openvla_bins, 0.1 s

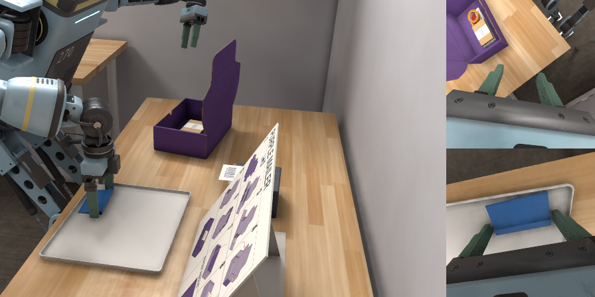R -285 118 1167, -4 89 45, 8 -44 89, 110. L -116 -354 1677, -17 98 4, -50 -12 86, 60. Base. Camera 656, 4 -89 -45

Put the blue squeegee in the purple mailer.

128 128 128 128 128 128 243 128 128 128 128 128 128 140 128 128 128
